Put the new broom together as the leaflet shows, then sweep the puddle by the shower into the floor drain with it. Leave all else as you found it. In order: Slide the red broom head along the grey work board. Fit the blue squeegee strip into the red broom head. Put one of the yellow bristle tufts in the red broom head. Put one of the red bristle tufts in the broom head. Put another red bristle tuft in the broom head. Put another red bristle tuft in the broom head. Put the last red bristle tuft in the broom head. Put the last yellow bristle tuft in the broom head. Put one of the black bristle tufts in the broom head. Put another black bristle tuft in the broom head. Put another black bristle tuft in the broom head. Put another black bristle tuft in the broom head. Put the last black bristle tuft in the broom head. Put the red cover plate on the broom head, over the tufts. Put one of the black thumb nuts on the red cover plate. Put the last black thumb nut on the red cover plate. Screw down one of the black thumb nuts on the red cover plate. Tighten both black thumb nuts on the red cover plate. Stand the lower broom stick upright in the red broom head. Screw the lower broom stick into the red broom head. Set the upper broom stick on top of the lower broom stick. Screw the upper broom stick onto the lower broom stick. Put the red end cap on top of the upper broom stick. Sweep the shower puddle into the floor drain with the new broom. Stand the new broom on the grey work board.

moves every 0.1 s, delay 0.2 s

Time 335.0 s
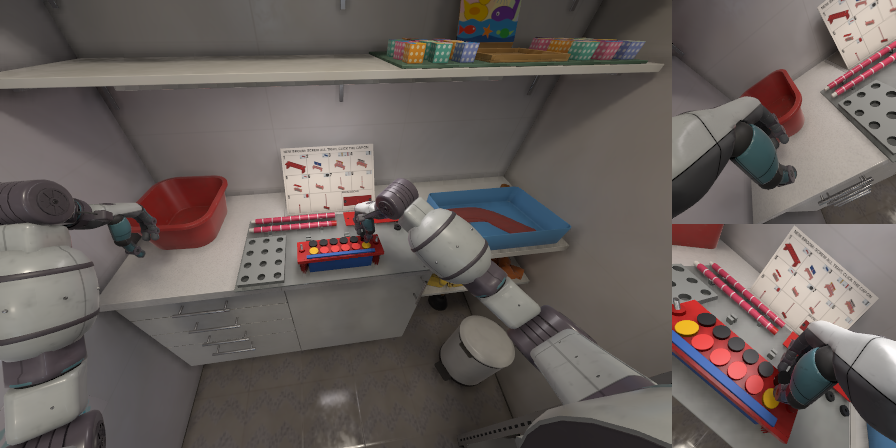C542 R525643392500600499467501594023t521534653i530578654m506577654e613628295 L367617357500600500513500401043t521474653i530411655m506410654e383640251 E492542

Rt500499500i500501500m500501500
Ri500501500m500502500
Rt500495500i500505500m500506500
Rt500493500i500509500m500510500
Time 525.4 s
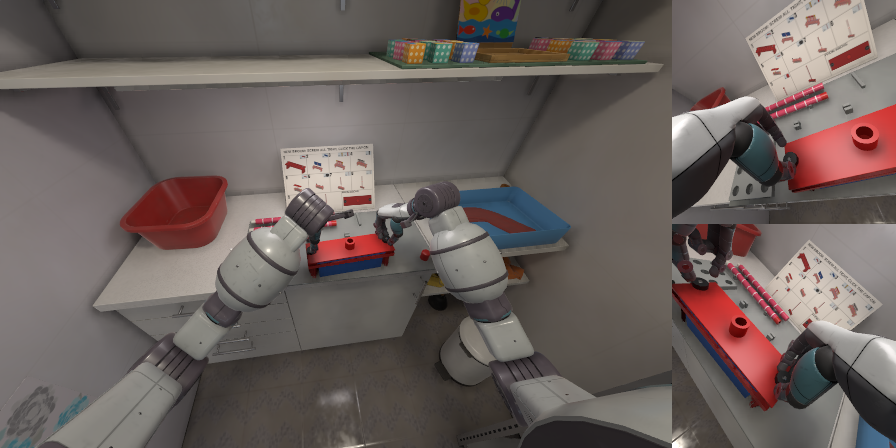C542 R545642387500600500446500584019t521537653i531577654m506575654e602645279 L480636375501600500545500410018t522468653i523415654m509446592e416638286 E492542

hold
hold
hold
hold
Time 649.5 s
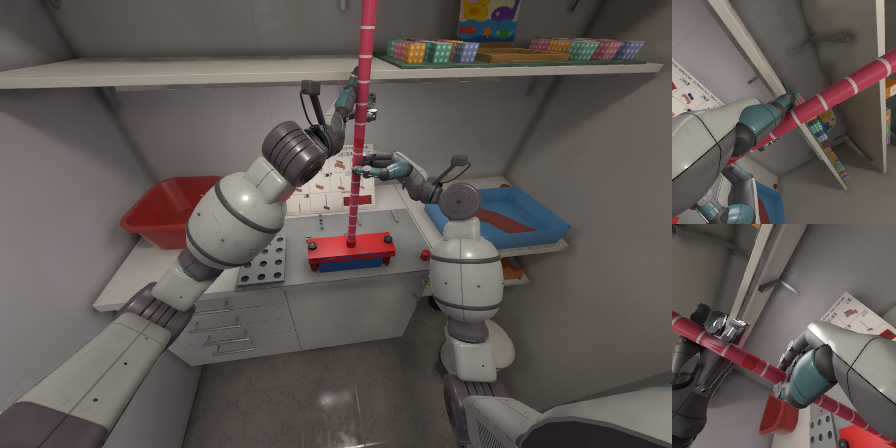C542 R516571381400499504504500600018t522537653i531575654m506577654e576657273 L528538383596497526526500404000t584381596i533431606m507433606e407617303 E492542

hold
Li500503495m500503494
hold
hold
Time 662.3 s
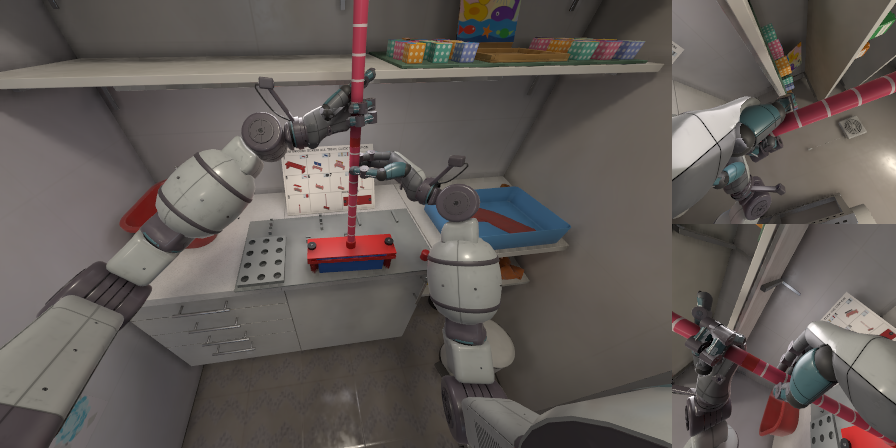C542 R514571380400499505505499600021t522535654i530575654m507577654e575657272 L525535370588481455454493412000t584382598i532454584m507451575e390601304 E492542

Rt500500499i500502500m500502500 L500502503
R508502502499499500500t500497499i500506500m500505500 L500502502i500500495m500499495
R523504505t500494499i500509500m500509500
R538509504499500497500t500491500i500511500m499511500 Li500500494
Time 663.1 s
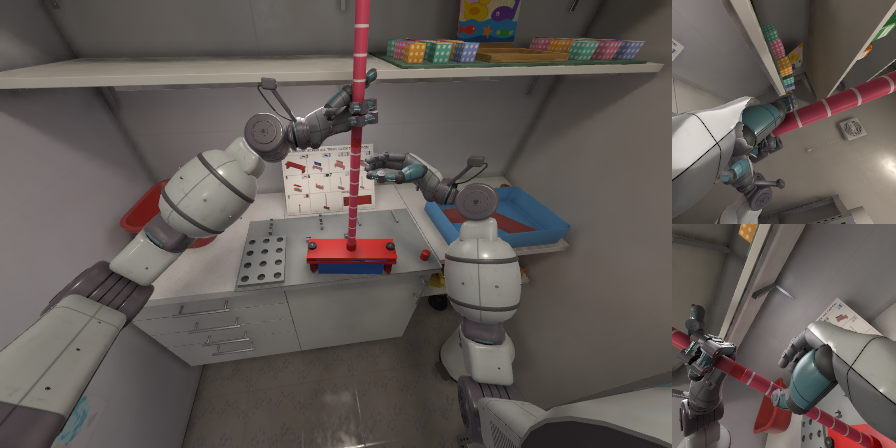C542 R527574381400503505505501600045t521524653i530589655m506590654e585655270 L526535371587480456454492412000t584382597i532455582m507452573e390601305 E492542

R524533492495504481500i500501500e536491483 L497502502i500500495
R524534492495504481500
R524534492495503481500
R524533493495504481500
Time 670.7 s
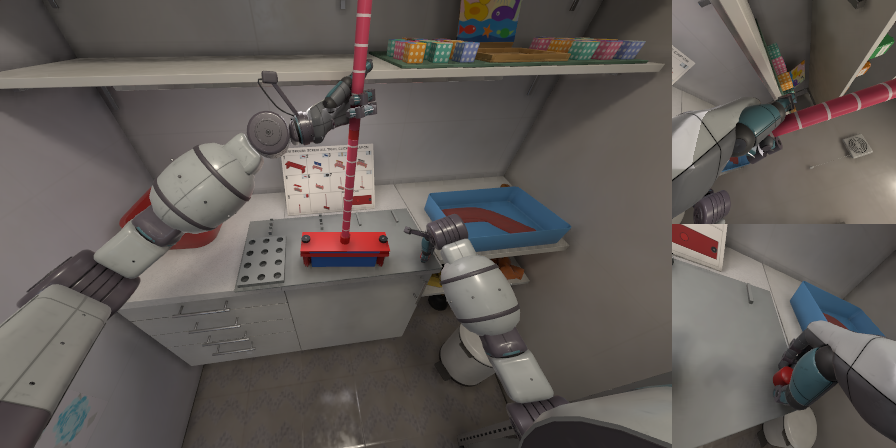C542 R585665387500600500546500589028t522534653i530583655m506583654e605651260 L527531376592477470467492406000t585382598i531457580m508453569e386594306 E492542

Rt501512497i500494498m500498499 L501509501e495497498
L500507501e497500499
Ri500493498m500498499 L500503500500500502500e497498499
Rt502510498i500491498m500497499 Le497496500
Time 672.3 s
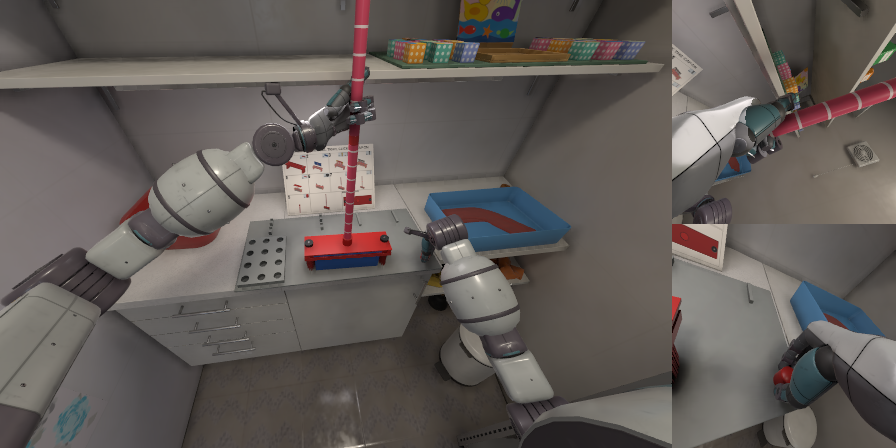C542 R585665387500600500546500589023t521536653i530581654m505580654e605651260 L527534378594477474472492404000t585382598i532457580m508453569e384592305 E492542

R501500500m501500500 Le499499500
Rt501506499 Le498500500
Rt501505499 Le498500500
L501500500e498499500
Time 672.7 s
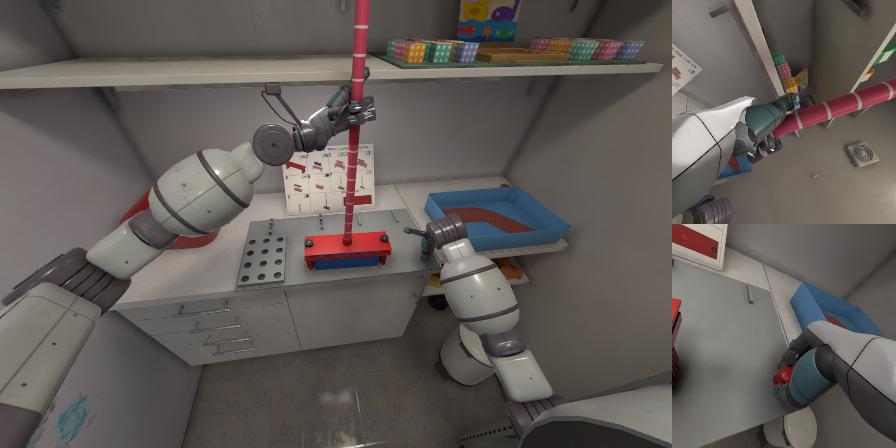C542 R585665387500600500546500589024t522536653i530581655m506580654e605651261 L527535378594477474472492404000t585382598i532457580m508453569e384592305 E492542

Le499499499
Ri500495499 Le499499499 E499491
Le499499499 E497468
Le498499500 E494434
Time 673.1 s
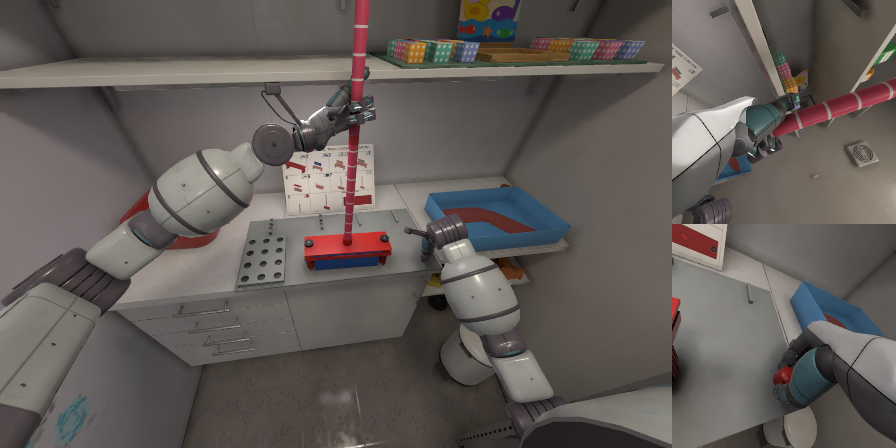C542 R585665387500600500546500589024t522536653i530581655m506580654e605651261 L527535378594477474472492404000t585382598i532457580m508453569e384592305 E492542

Le498499500 E491401
Le498499500 E489378
Le498499500 E488371
Le498499500 E489384
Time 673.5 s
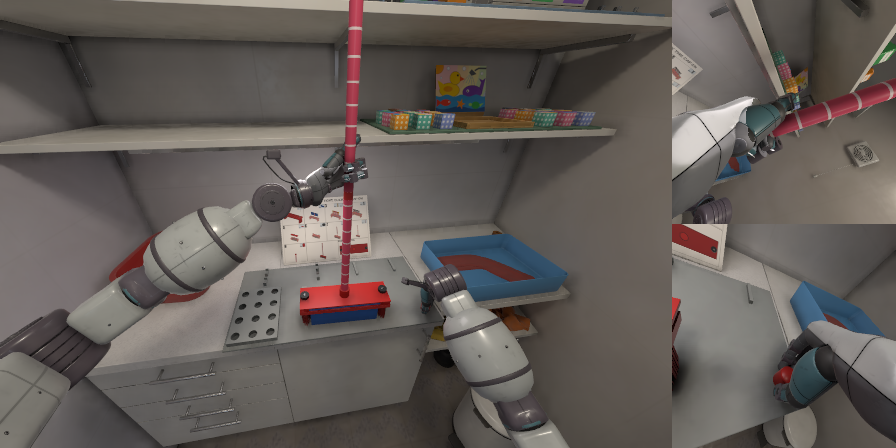C527 R581671388500600500544500590024t522536653i530581655m506580654e604657262 L523540377594476477474492404000t585382598i532457580m508453569e382598301 E491527

Le498498500 E492413
Le499498499
Le499499499
Le499499499
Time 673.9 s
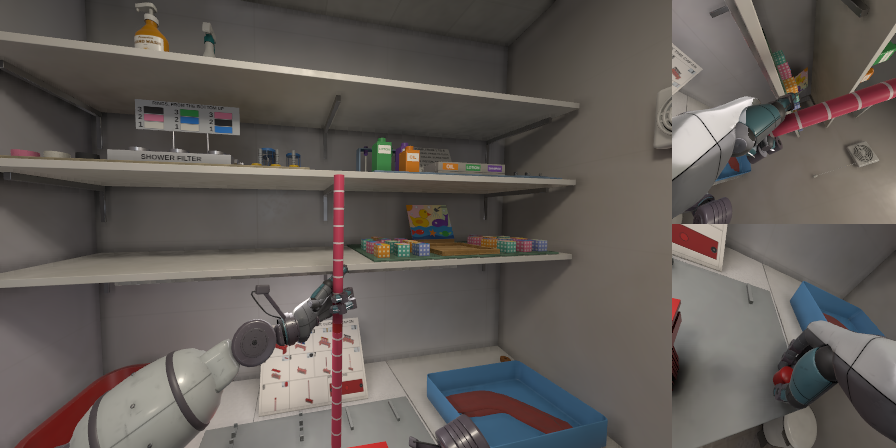C500 R574681394500600500540500592024t522536653i530581655m506580654e602667268 L516551380595476481479492403000t585382598i532457580m508453569e379609297 E488500

Le498499500
Le498498500
Le498498500
Le498498500
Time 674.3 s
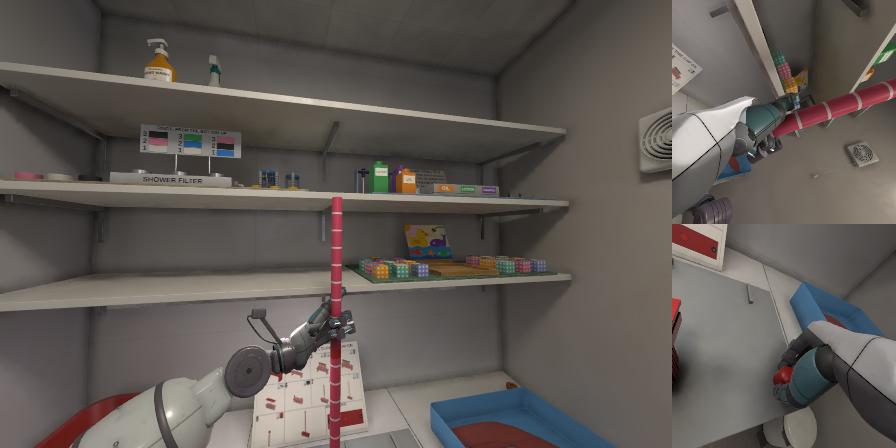C498 R573682394500600500539500592024t522536653i530581655m506580654e602668269 L516552380595476481479492403000t585382598i532457580m508453569e379610297 E488498

Rt502508498i499493498m500498499 Le498499500
Rt502511497i499491498 Le498499500
Le498498499
Rt502512497i500490497m500496499 Le498498499
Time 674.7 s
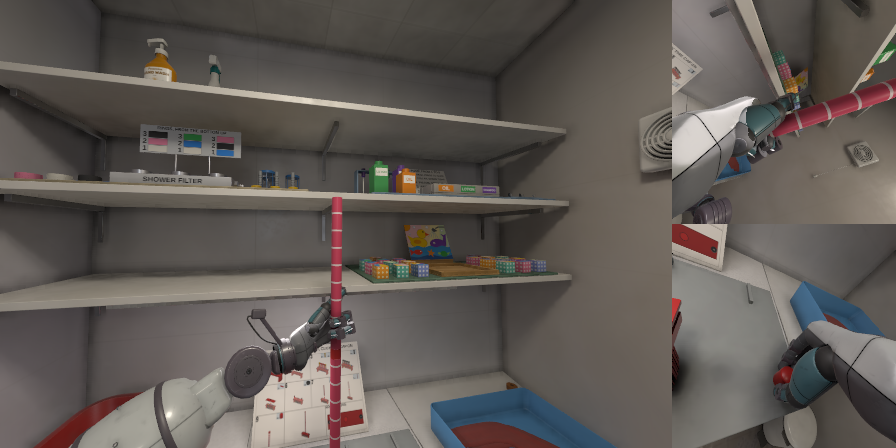C498 R573682394500600500539500592024t522536653i530581655m506580654e602668269 L516551380595476481479492403000t585382598i532457580m508453569e379609297 E488498

R500494500 Le498498499
R500482500 Le498499500
R499465500500499500500 Le498498500
R495453499500496500500 Le498499500
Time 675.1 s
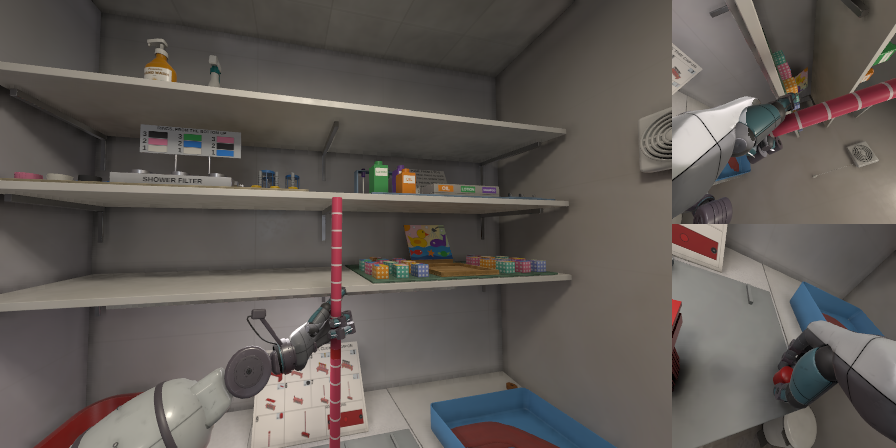C498 R573680394500600500539500592023t522537653i530581655m506579654e602668269 L516552380595476481479492403000t585382598i532457580m508453569e379609297 E488498

R490445497500492501500t502513496i499490497 Le498498499
R484445495499488501500t502515496i499488497 Le498498499
R479445494499485500500t502517496i500487497m500496499 Le498498499
R476447493499483500500t502518495 Le498499500
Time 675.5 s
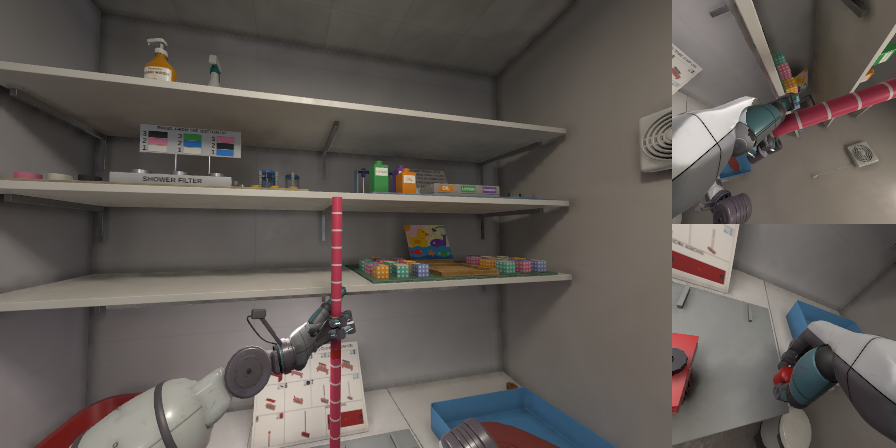C498 R570659393500600500530500595023t522537653i530581654m506579654e605663278 L516552380595476481479492403000t585382598i532457580m508453569e378609297 E488498

R476446493500482501500m500495498 Le498498500
R476447493500482501500i499486496 Le498498500
R476446494499482501500e501477535 Le498498500
R477446494499483501500e515466536 Le498498500
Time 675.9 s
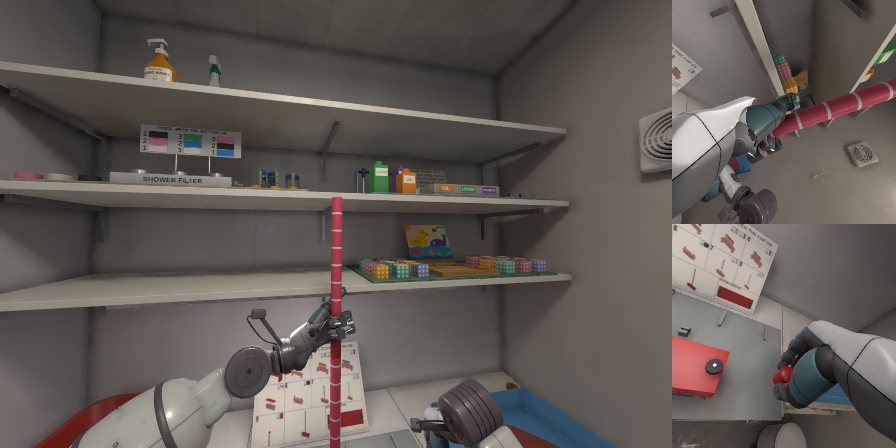C498 R561640390500600500510499600022t522537653i531580655m506579654e606658287 L516552380595476481479492403000t585382598i532457580m508453569e379610297 E488498

R480444495499483501500e532451536 Le498498500
R484443497500484501500e541440534 Le498498499
R489442500500485501500e540434532 Le498498500
R492441502499486502500e536432528 Le498498500
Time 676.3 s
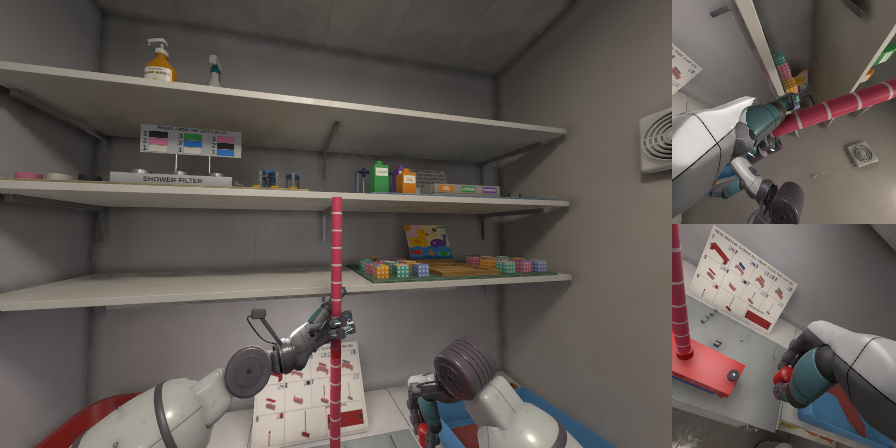C498 R552618388501600500486500599022t522537653i530580655m506579654e612645301 L516552380595476481479492403000t585382598i532457580m508453569e379609297 E488498

R493441504499486502500e532431524 Le498498500
R494440505499487502500e527431521 Le498498499
R494440504500487502500e521434518 Le498498499
R494440504500487502500e508446519 Le498498500
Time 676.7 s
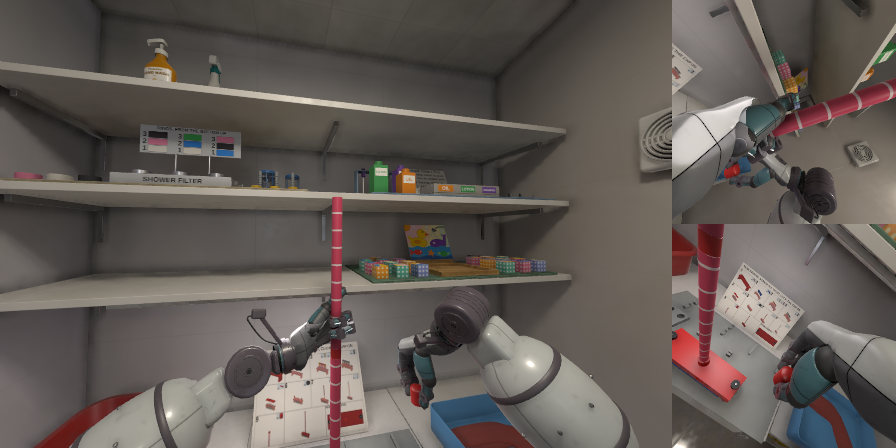C498 R548592388501600500465501594022t522537653i530580655m506579654e629611315 L516551380595476481479492403000t585382598i532457580m508453569e379610297 E488498

R495451503500489502500e501461516 Le498498500
R497473502t502515496i499488496m500496499e499480509 Le498498500
R500492502t502516495i499487496 Le498497499
Rt502512497i499490497m500497499 Le498498499
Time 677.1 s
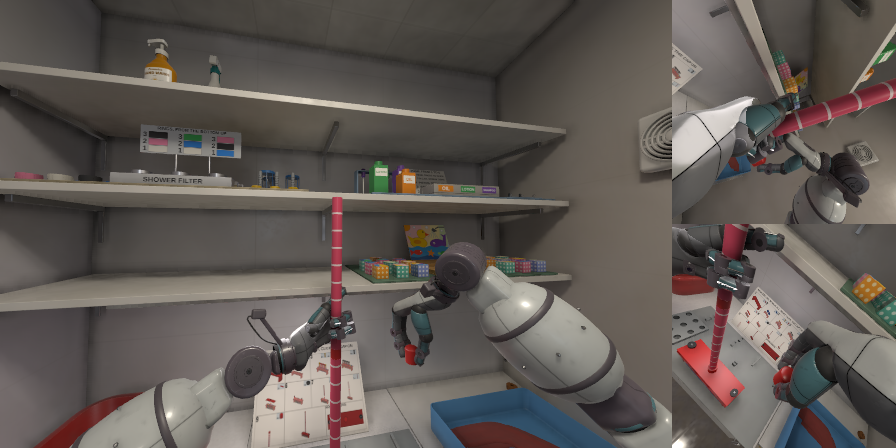C498 R546573390500600500452500588022t522537653i530580655m506579654e631596321 L516551380595476481479492403000t585382598i532457580m508453569e379610297 E488498

Le498498500
Le498498500
Le498498500
R500499500 Le498498499
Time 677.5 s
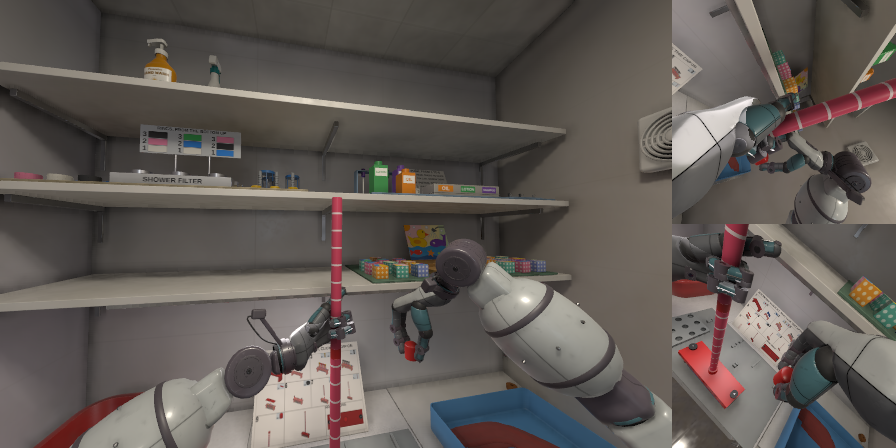C498 R546573390500600500452500588023t522537653i529580655m505579654e631594321 L516551380595476481479492403000t585382598i532457580m508453569e378609297 E488498

Le498499500
Le498498500
R499490501500498500500 L501499500501500502500
R497468502500493500500e497473510
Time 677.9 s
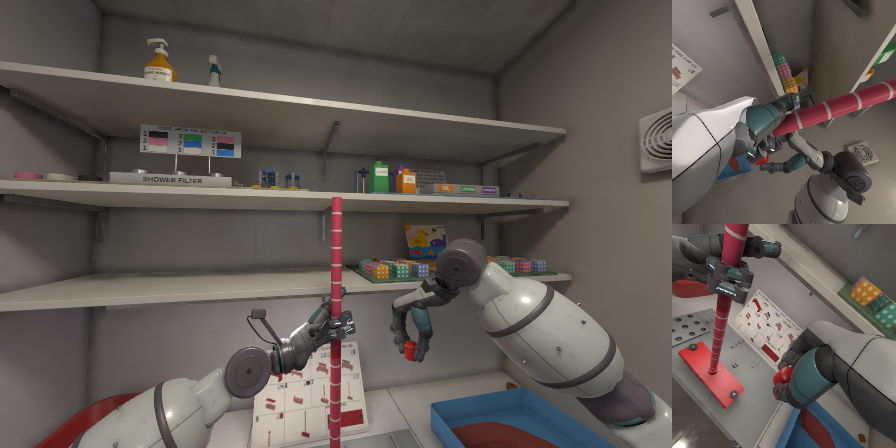C498 R546573390499600500452500588023t522537653i529580655m505579654e631594321 L516551380595476481479492403000t585382598i532457580m508453569e379609297 E488498

R495449503500490500500e492461517
R494440501500491500500e490455518
R493442500t502515496i500488497m501497499e489455517
R495441499t502517495i500487496m501496499e487455515
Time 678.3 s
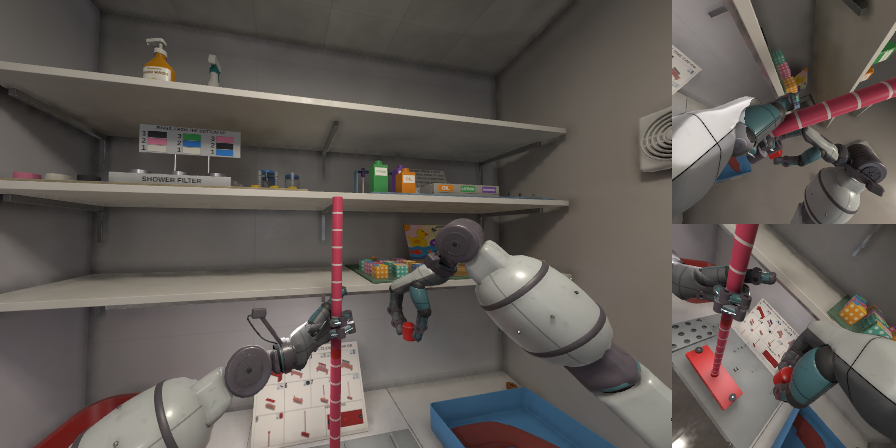C498 R544556390500600500443500582023t522537653i529580655m505579654e627581326 L516551380595476481479493403000t585382598i532457580m508453569e379610297 E488498

R496441498t501512497i500490497m501498499e490452511
R496441498501501500500e492448506
R496442498501502500500m500497499e493446503
R496441497500503501500t502512497e494444499
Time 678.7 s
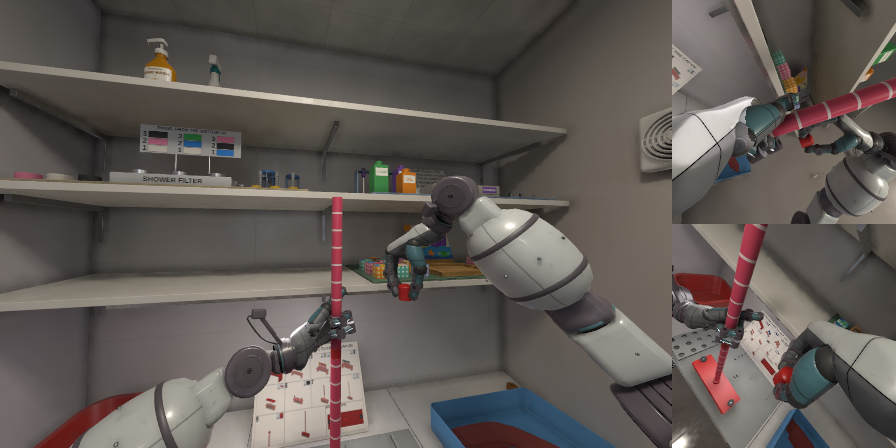C498 R543535390500600499442500581023t521537653i530580655m506579654e624567331 L516551380595476481479493403000t585382598i532457580m508453569e379610297 E488498

R496442498e496441494
R496441498501502500500e496438489
R496441498501502500500t502513497e493439487
R496441497501503501500t502515496i499489497m500496499e489443487
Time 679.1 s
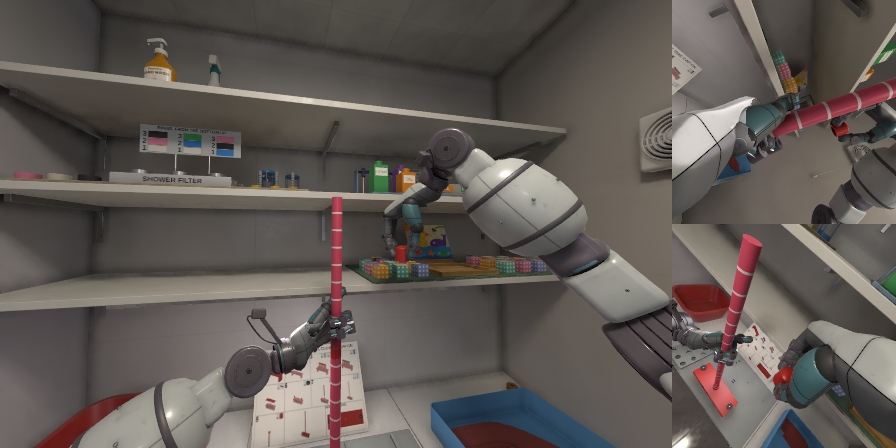C498 R541511389500600499444501583023t521537653i530580655m506579654e622544331 L516551380595476481479493403000t585382598i532457580m508453569e379610297 E488498

R496442498t502517495i499487496e484447489
R496441498501502500500t503518495m500495498e480449489
R494443498501502500500e476450489
R490443497501502500500e471451489
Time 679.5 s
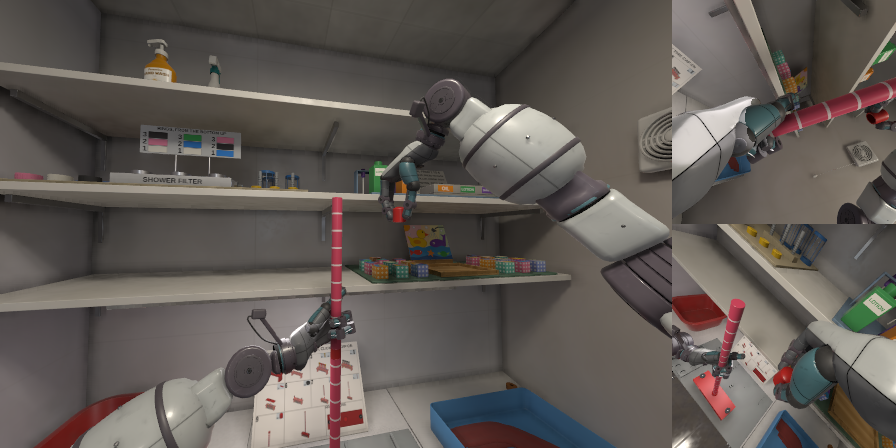C498 R539488389499600499447500585022t521537653i530580655m506579654e617520326 L516552380595476481479493403000t585382598i532457580m508453569e379610297 E488498

R481448495501502500500e468452488
R467460494501502500500e466461491
R454476492e466471497
R445492492
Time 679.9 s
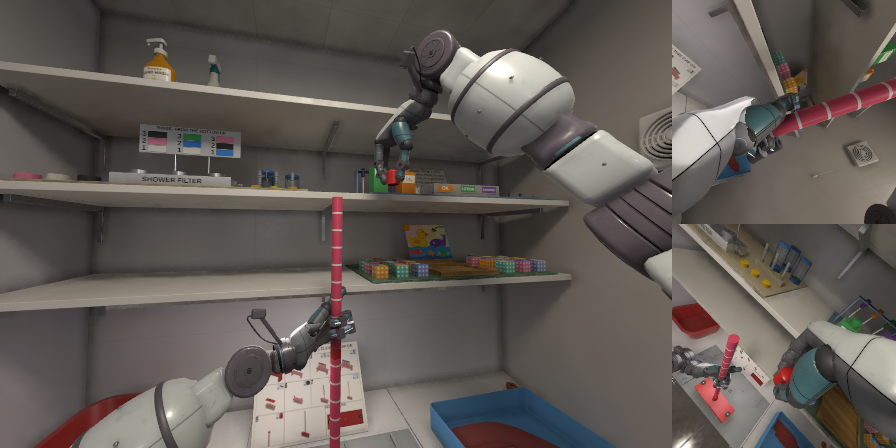C498 R534466387499600499449501586022t522537653i530580655m505578654e605500321 L516551380595476481479493403000t585382598i532457580m508453569e379610297 E488498

R443507494501501500500t502515496i500488497m501497499
R444516494t501512497i500490497m501498499
R454519494t502514496i500489497m500497499
R471524495t502516496i499488497e497507508
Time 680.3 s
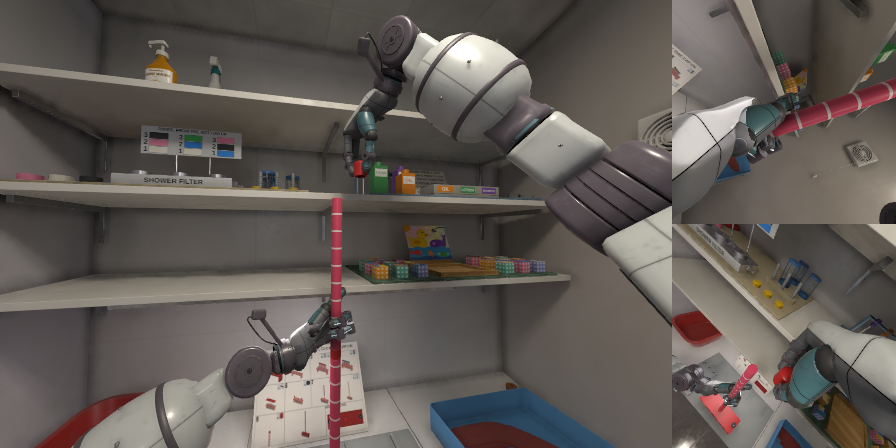C498 R512464385500600500450500587022t522537653i530580655m506579654e593493323 L516552381595476481479493403000t585382598i531457580m508453569e379610297 E488498

R488523497t502518495i499487496m500495498e506508505
R500514498
Rt502517495
R502500500t502512497i500490497m501497499
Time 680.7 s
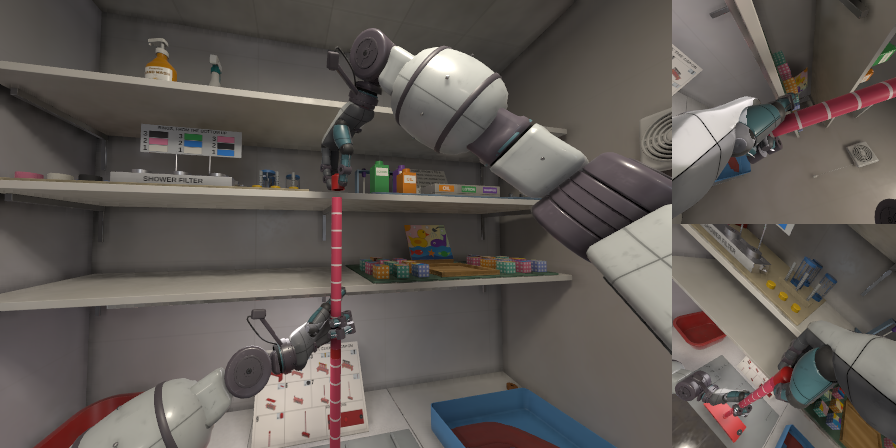C498 R501472383500600500450500587022t521537653i530580655m505579654e590495325 L516552380595476481479493403000t585382598i531457580m508453569e379610297 E488498

hold
R498500500
R499502500498500500500
R500504500497500501500
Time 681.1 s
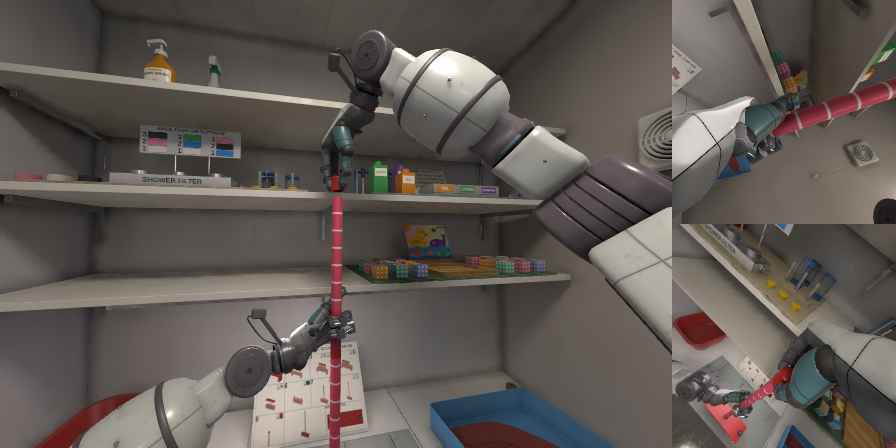C498 R501473383499600500450499587023t522537653i530580655m506579654e591496326 L516552380595476481479493403000t585382598i531457580m508453569e379610297 E488498

R501505501
R501505500
R500506500
R499506499
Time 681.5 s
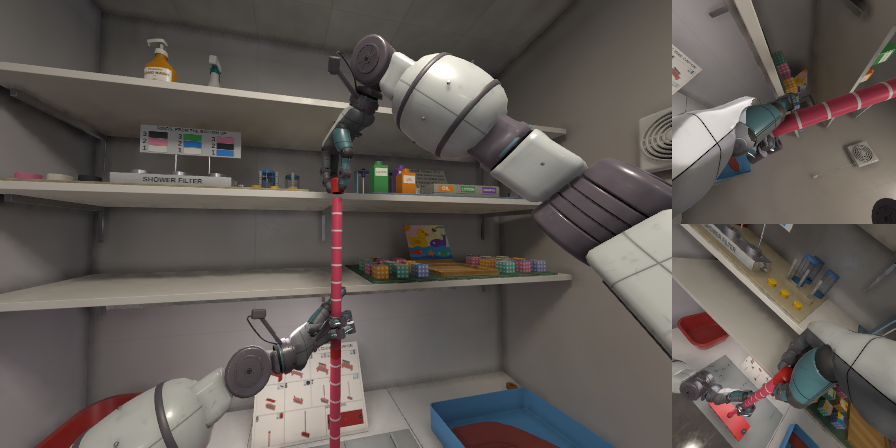C498 R501474383498600498450501587023t522537653i530580655m506579654e590497326 L516552380595476481479493403000t585382598i531457580m508453569e379610297 E488498

R499506500
R500506500
R501506500
R501506499
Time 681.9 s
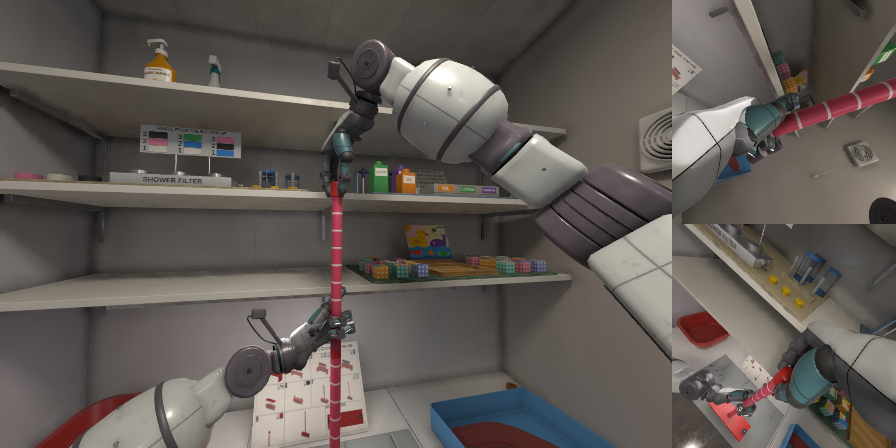C498 R501477383498600498450501587023t522537653i530580655m506579654e592498327 L516552380595476481479493403000t585382598i531457580m508453569e379609297 E488498

R500505499
R500506500
R500506500
R500506500
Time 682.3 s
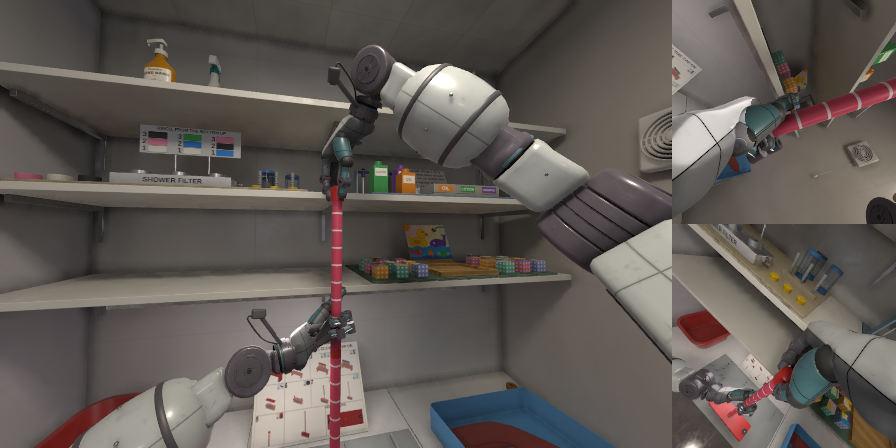C498 R501479383498600498450501587023t522537653i530580655m506579654e593500327 L516552380595477481479493403000t585382598i531457580m508453569e378609297 E488498

R500506500
R500505500
R501504499
R500503499
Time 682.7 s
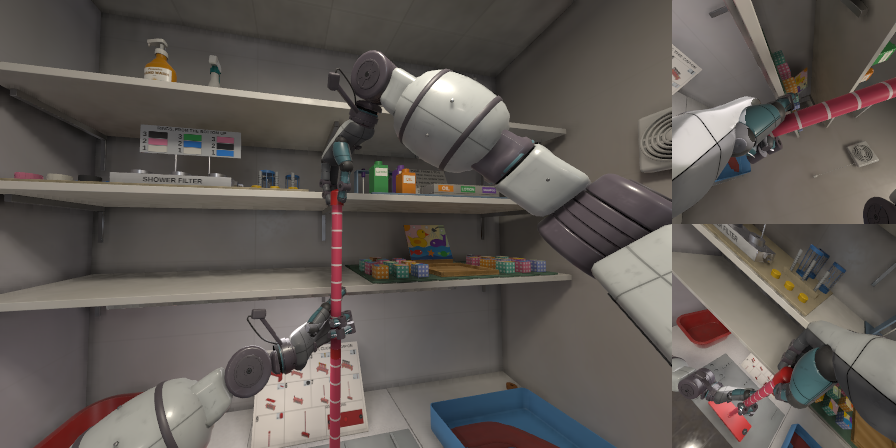C498 R501482383498600498450501587023t522537653i530580655m506579654e594502328 L516552380595476481479493403000t585382598i531457580m508453569e379610297 E488498

hold
R500502500t503514496i499489497m500497499
Rt503516496i499488497m500496499
Rt503518495i499487496
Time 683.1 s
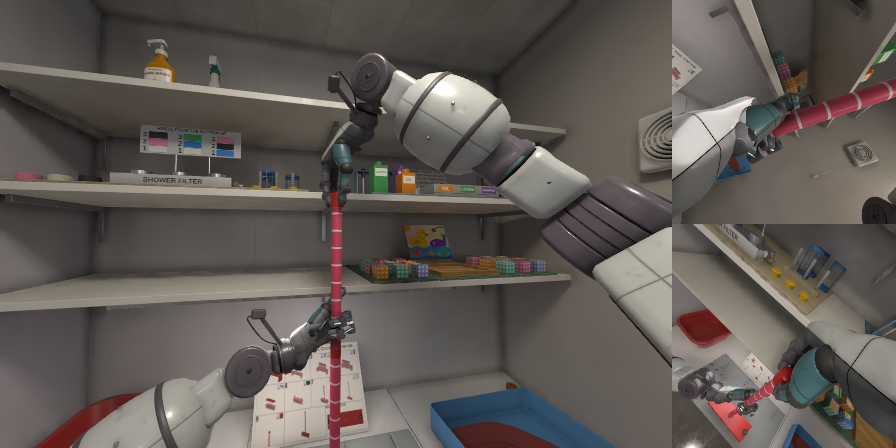C498 R501482383498600498450501587023t522536653i530580655m506579654e595502328 L516552380595476481479493403000t585382598i531457580m508453569e379610297 E488498

hold
Rt503525492i499482494m500494498
Rt504528491i500481494m500493498
Rm500493497
R500503500i499480493
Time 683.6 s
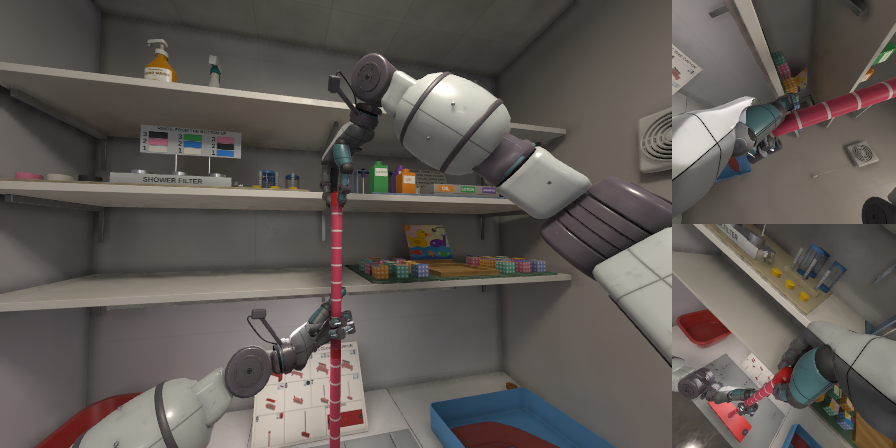C498 R501482383498600498450501587022t522537653i529580654m506578654e595502328 L516552380595476481479493403000t585382598i531457580m508453569e379610297 E488498

R500504500
R501505500
R501506500
R501507500
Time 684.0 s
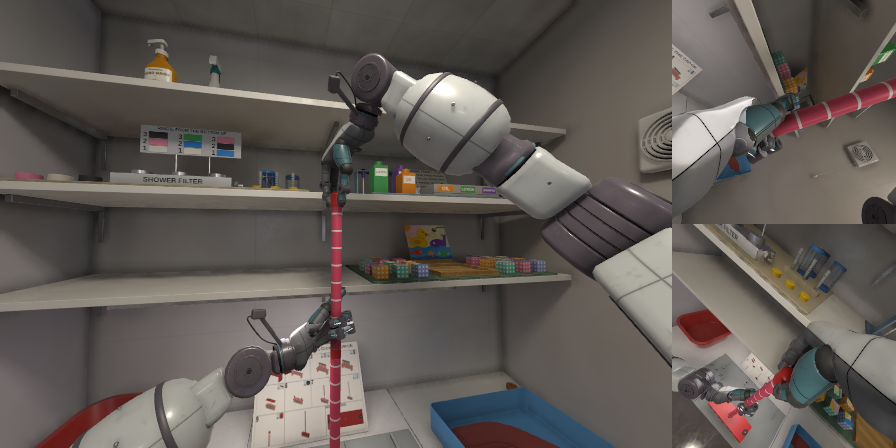C498 R501483383498600498450501587021t522537653i529580654m505578653e595503328 L516552380595476481479493403000t585382598i531457580m508453569e379610297 E488498

R501508501
R501509502
R501510502
R502511502t502528490m501494498
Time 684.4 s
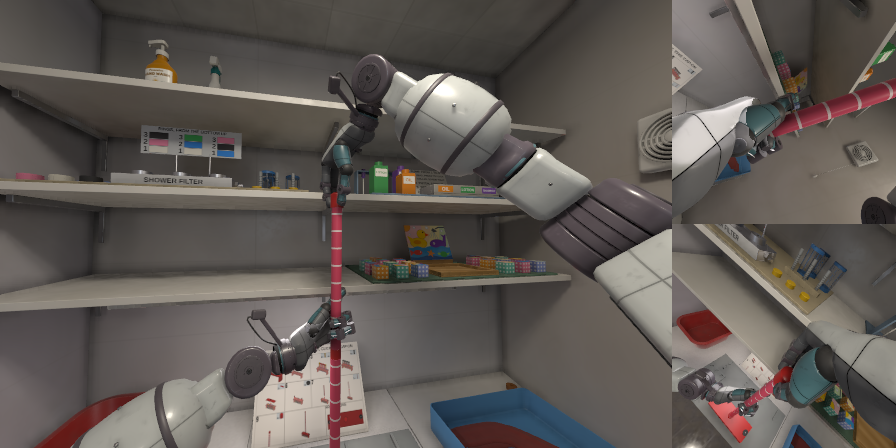C498 R501483383498600498450501587021t522537653i529580654m505577653e595503329 L516552380595476481479493403000t585382598i531457580m508453569e379610297 E488498

R502511502
hold
hold
R502508503
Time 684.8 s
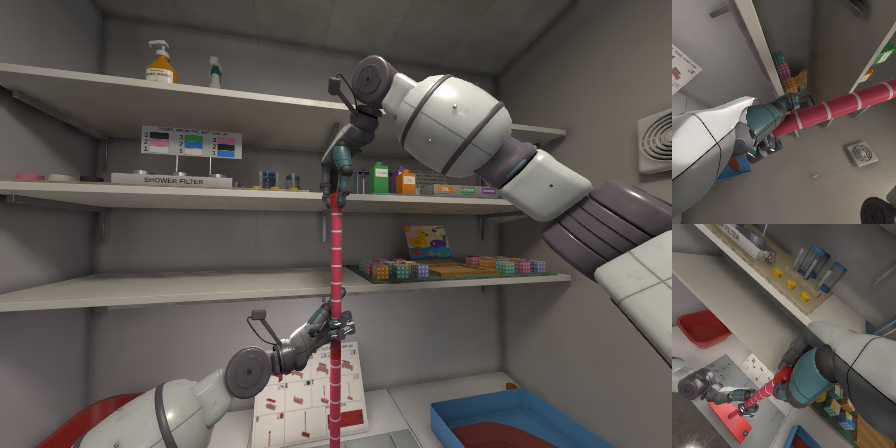C498 R501483383498600498450500587021t522538653i529580654m506578653e596503329 L516552380595476481479493403000t585382598i531457580m508453569e379610298 E488498

R502506503
R502504502
R502502502
R502500501
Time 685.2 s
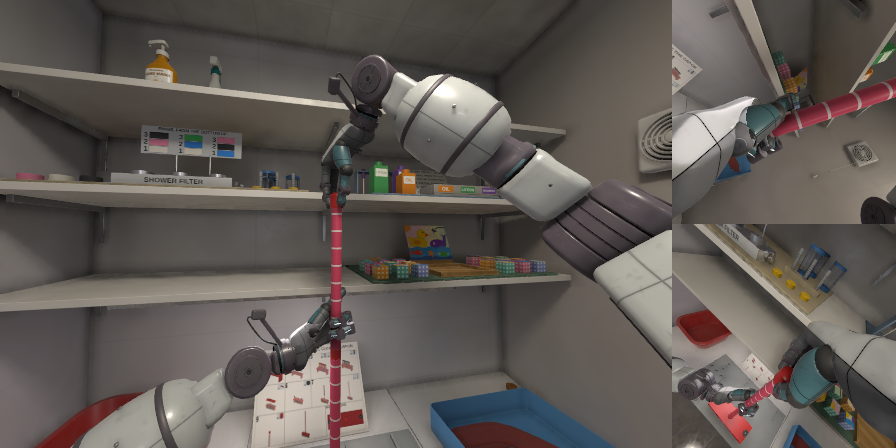C498 R501483383498600498450500587021t522537653i529580654m506578653e596503329 L516552380595476481479493403000t585382598i531457580m508453569e379610297 E488498

R501499500e500495497
R501498499
Rt502525492i500482495
Rt502520494i500485496m500495499
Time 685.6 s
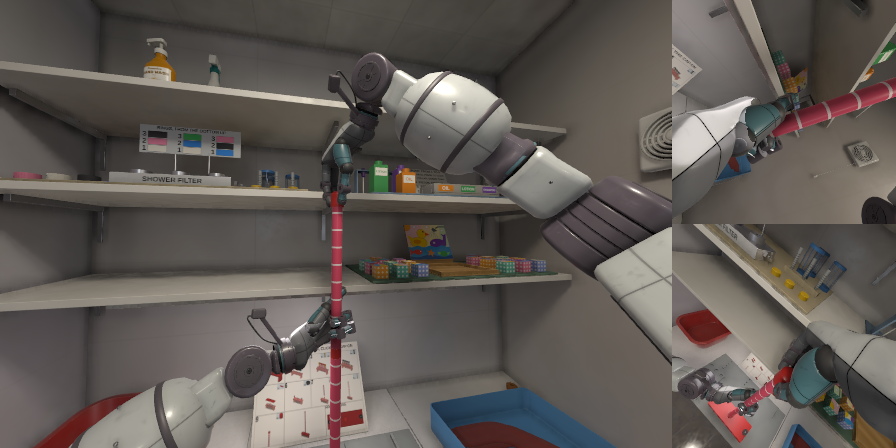C498 R501482383498600498450501587021t522537653i529580654m506578653e595502328 L516551380595476481479493403000t585382598i531457580m508453569e379609297 E488498

Rt502523493i500483495m500494498
Rt502526491i500481494m501493497
Rt503528490m501492497
hold
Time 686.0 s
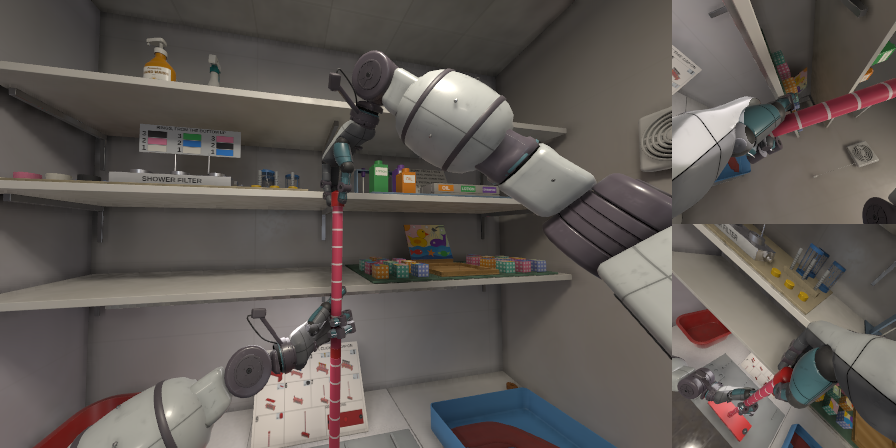C498 R501482383498600498451501587022t522537653i530580655m505578654e595501327 L516551380595477481479493403000t585382598i531457580m508453569e378609297 E488498

hold
Rt502525491i499483494m500493497
Rt501511497i499492498m500497499
Rt500499500i500500501m501500500
Ri500501500m500501500
Rm500501500
